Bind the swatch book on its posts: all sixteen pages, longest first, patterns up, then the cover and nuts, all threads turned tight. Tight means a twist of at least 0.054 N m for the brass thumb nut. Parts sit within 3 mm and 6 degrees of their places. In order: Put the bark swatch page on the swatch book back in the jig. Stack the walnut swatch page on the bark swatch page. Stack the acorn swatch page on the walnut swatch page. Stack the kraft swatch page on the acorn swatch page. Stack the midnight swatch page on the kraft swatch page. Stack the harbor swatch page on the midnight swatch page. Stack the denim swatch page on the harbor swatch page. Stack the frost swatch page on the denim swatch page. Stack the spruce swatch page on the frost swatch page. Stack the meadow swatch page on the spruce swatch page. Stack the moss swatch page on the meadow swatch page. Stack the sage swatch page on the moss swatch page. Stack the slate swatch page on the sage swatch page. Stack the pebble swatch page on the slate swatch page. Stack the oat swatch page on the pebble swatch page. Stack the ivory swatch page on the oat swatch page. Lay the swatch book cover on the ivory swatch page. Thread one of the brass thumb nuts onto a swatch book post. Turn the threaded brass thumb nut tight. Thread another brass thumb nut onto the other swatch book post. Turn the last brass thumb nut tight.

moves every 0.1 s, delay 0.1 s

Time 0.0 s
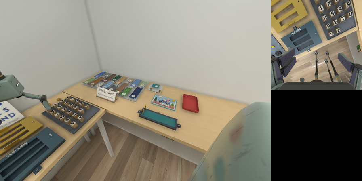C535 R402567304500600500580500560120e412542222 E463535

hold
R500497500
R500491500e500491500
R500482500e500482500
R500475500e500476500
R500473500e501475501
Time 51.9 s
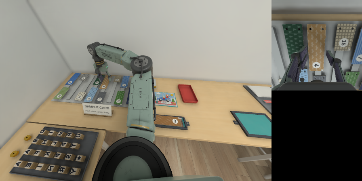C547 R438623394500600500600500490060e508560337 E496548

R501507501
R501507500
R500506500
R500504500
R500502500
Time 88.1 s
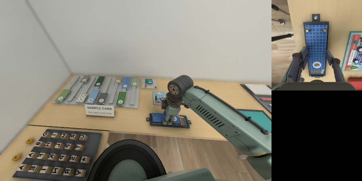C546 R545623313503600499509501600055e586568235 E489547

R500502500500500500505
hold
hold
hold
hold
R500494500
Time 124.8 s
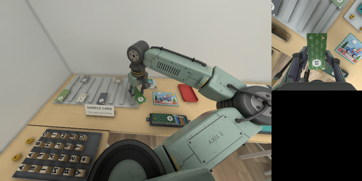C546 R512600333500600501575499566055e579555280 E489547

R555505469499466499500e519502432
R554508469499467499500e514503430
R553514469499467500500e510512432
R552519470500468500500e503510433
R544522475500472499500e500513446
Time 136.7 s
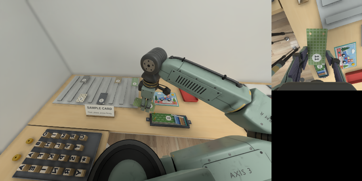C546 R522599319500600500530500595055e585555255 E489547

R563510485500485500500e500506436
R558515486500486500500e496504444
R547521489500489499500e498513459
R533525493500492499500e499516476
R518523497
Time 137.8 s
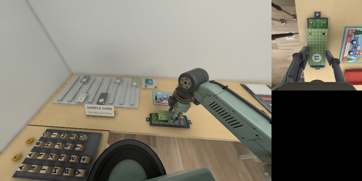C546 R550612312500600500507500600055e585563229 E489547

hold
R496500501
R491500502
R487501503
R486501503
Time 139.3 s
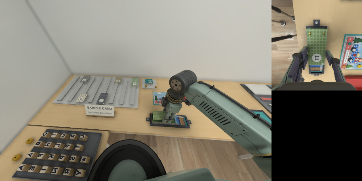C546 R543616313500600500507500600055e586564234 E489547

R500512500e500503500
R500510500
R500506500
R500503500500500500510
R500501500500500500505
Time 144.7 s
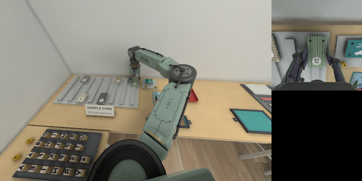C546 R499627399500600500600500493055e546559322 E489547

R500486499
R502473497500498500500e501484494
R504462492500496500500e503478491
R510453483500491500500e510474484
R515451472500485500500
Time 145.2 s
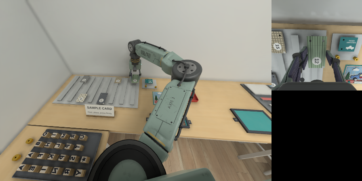C546 R501612395500600501600500499055e548551318 E489547

R522456459499479500500
R527467449499474500500e536484458
R531480444499471500500e539491452
R533488440499468500500e540498448
R533496439498468500500e537506447
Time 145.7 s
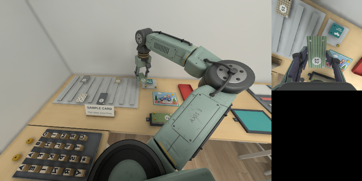C546 R515596370500600502589499545055e567544295 E489547

R533500439498468500500e535511445
R533501439499468500500e531515443
R534501438499467500500e528519440
R533504438499468500500e524524438
R533508438499468500500e517519433
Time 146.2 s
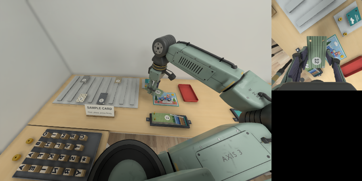C546 R532597338500600502551499586055e583552264 E489547

R531515442499470500500e510516431
R530522445499471499500e503513431
R523529458499477500500e499512444
R515532472499485500500e498513463
R507528485499492500500
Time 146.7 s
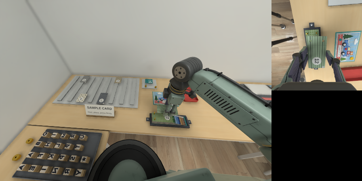C546 R544608314499600501510499599055e585560234 E489547

R503519494
R501509499
hold
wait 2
R496500501
R491500501
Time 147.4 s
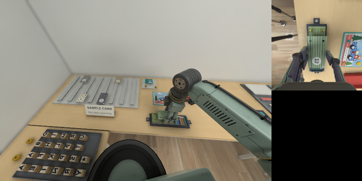C546 R545613313500600500508500600055e585563233 E489547

R487500501
R487500501
R489500501
R492501501
R495501500
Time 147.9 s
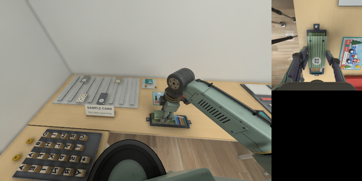C546 R539613313500600500507500600055e586562236 E489547

R497502500
R499502500e499498500
R500503500e499498500
R500506500e500501500
R500510500
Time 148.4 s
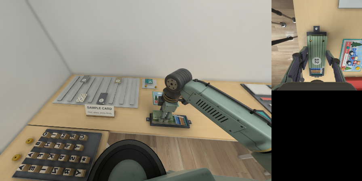C546 R538614313500600500507500600055e586562237 E489547

R500512500
R500512500
R500509500
R500505500500499500510
R500502500500499500505
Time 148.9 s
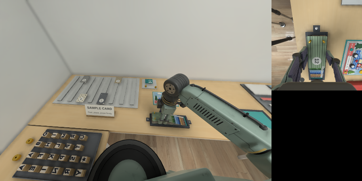C546 R538620313500600500507500600055e586565237 E489547

R500501500500500500500
hold
hold
hold
R499494500
R498487501
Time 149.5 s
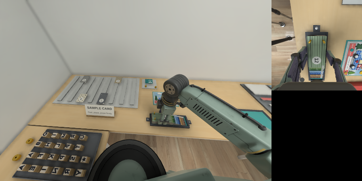C546 R538620313500600500507500600060e586565237 E489547

R494475503500503500500e498483505
R488467505500506500500e496475512
R476467510500511500500e495470524
R464473515500516500500e493467536
R450484521500523500500e489463549
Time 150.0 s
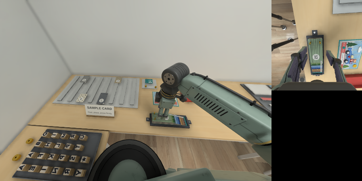C546 R531606317500600501519499598060e584552246 E489547

R442494524500527500500e487477565
R438499526500529500500e485493577
R436500527500530501500e480503581
R435500527500530501500e473506580
R435501527500529501500e466505574
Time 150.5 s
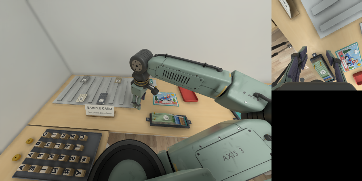C546 R497603330501600500567500574060e574546284 E489547

R435503528501530501500e459508571
R436506527501530500500e454504562
R436512526501529500500e450504556
R438519526501528501500e448511551
R441527525501528501500e450515544
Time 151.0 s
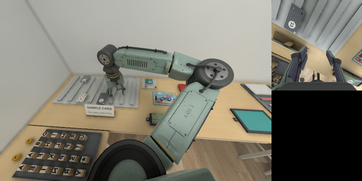C546 R467606343501600500593499536060e549548316 E489547

R447531523500525501500e452512535
R453531520501522501500
R463526516501517501500
R476519511501512501500
R486512507501507501500
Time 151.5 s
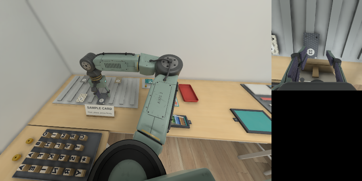C546 R442620353501600499600499498060e528554330 E489547

R494506504501503500500
hold
hold
hold
R501503500
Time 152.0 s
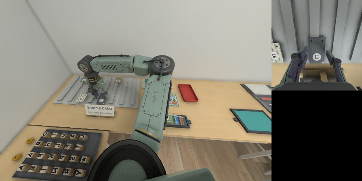C546 R440622354501600500600499493060e527555331 E489547

R501506500
R500508500
R500509500
R500508500
R500505500e500499500
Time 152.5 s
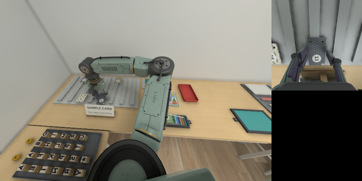C546 R440626354500600500600500494060e527557331 E489547

R500502500
hold
hold
R500500500500500501488
hold
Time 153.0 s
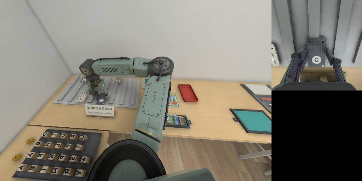C546 R440627354500600500600500494060e527556331 E489547

R500500500500500500500
hold
hold
hold
R500500500500500500492
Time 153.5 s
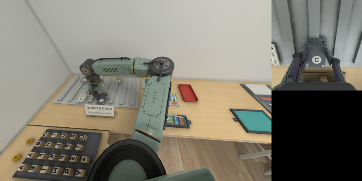C546 R440627354500600500600500494055e527556331 E489547

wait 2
R500495500
R501488500
R504476499500499500500
R509466497500497500500
R518459493500492500500e517481487
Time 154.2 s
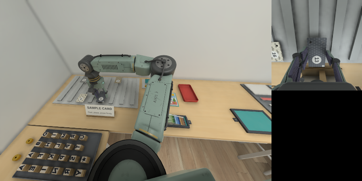C546 R442618353500600500600500495055e529553329 E489547

R529457489500487500500e526480481
R542463483499482499500e538487476
R552472479499478499500e547496471
R559482477499475499500e552505467
R560490477499474499500e552513464
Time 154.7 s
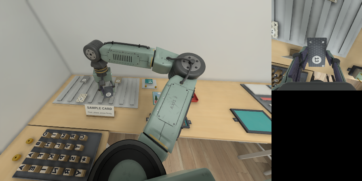C546 R464600345500600501596500528055e549548316 E489547

R562496476499473499500e552519460
R561499476499473499500e548523458
R562501475499473499500e546513447
R562501475499473500500e541507439
R562502475499473500500e536501431
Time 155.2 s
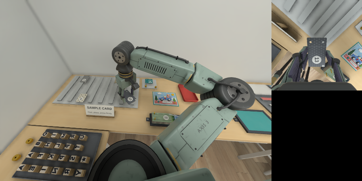C546 R496599332499600501572500569055e574556290 E489547

R562504475500473499500e530499426
R562507476500473499500e523503426
R560510476499474499500e517510430
R559515477499474500500e511510429
R555519478500476500500e505513436
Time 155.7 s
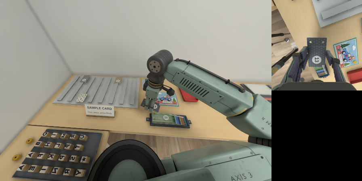C546 R527603320499600500532500595055e586559252 E489547

R546521482500481499500e502515449
R535521486500485499500e497506463
R523517491500490499500e497502474
R513511495500494499500e498501487
R506506498e500503494
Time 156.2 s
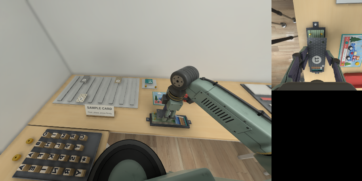C546 R544612313500600500508500600055e586563234 E489547

hold
R500500500500500500500
hold
R499500500
R495500500
R491500501
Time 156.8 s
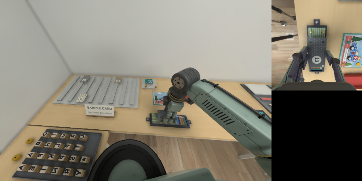C546 R544613313500600500507500600055e586564234 E489547

R488500501
R487500501
R489500500
R492500501
R495501501
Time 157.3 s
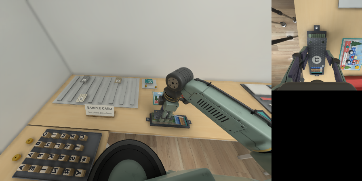C546 R538613313500600500507500600055e586563238 E489547

hold
R499502500
R500504500
R500507500
R500509499
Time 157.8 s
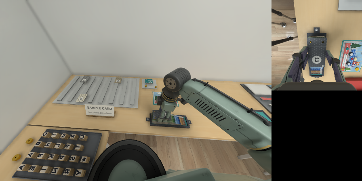C546 R537614314500600500507500600055e586564238 E489547

R500511499e500503499
R500512500e500503500
R500509500e500502500
R500505500500500500510
R500501500500500500505
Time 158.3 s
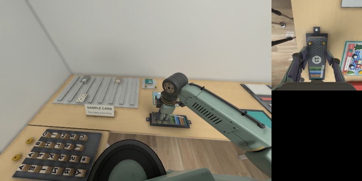C546 R537620313500600500507500600057e586565238 E489547

hold
hold
hold
hold
R500496500
R500491500
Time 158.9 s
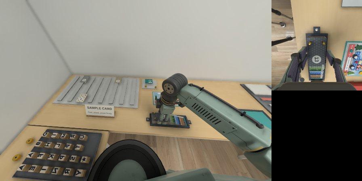C546 R537619313500600500507500600060e586565238 E489547

R500483500
R500476500
R500472500
R500472500e497485500
R500479500e497486499
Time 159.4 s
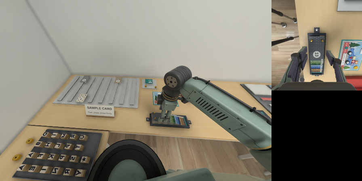C546 R537608313500600500507500600060e585560238 E489547

R500486500
R500494500
hold
hold
B501499501
B505495506
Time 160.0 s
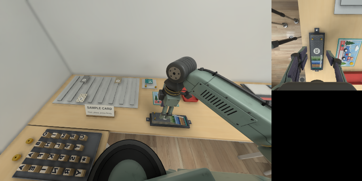C546 R537603313500600500507500600060e585557238 E489547

B513488516
B523479527
B532472536
B538466543
B541464547
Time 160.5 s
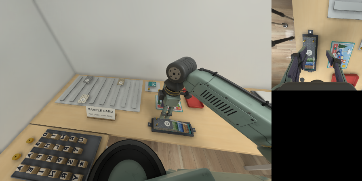C546 R537603313500600500507500600060e586557242 E489547

B542463548
B539466545
R500500500 B533471538
B525478529
B516486518
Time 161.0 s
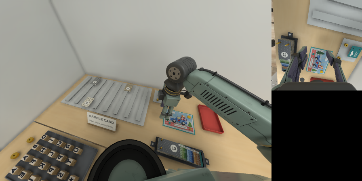C546 R537603313500600499507501600060e585557238 E489547

B506494508
hold
hold
hold
hold
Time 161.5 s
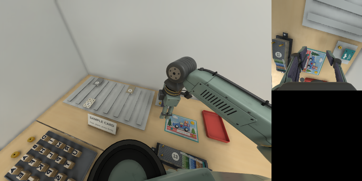C546 R537603313500600500507500600060e585557238 E489547

hold
hold
E490504
E466513
E436525
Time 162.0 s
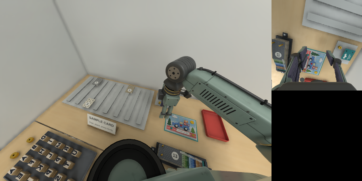C547 R534603315500600500503500600060e585557242 E487548

E417532
E420531
E445521
hold
hold
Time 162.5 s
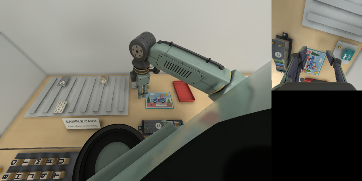C555 R504601323500600500470500595060e576555271 E467555

hold
hold
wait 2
R495501501500502500500
R488502503500505500500
R476503506500509500500
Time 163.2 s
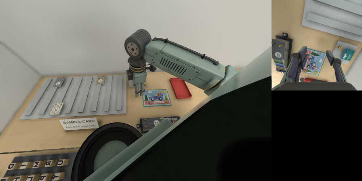C555 R500601324500600500471500596060e575554274 E467555

R465504509500513500500
R452506512500517500500e473476544
R442508514500521500500e464476552
R438508515500523500500e459492560
R436508515501524501500e455501559
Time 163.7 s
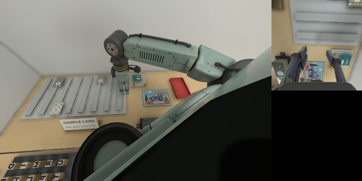C555 R479604329501600499499501600060e560545298 E467555

R435508516501524501500e450508558
R436509516501524501500e447503549
R436509516500524501500e444499542
R436508516500524501500e442508539
R434508516501524501500e439511535
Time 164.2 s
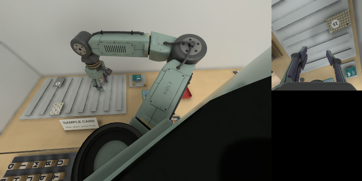C555 R445608337500600499541501591060e531547324 E467555

R436509516501524500500
R435508516501524500500
R436508516501524501500
R436509516501524501500e438503510
R435509517501524501500e436503505
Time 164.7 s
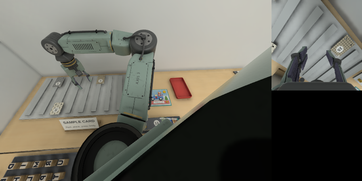C555 R412612345501600499575500566060e498549334 E467555

R435508517501524501500
R437508516501524501500
R437509516501524501500
R439509516501523501500e434513486
R447508514501520501500e440512483
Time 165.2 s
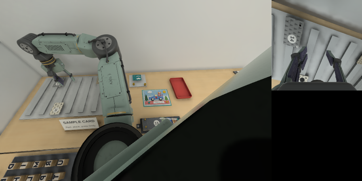C555 R375617354501600499597500524060e462555331 E467555

R458506512501516501500e451511482
R470504509501511501500
R482503506501507501500
R492501503
hold
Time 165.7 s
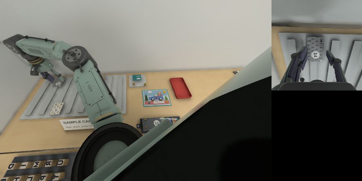C555 R361619357500600500600500506060e445559324 E467555

R501500502500500500500
R501500501
hold
hold
hold
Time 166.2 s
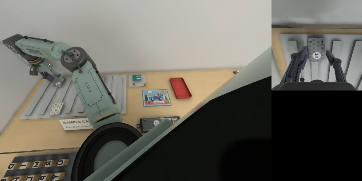C555 R361619357500600500600500506060e445559324 E467555

R500503501
R500506501
R500509501
R500510500
R500508500
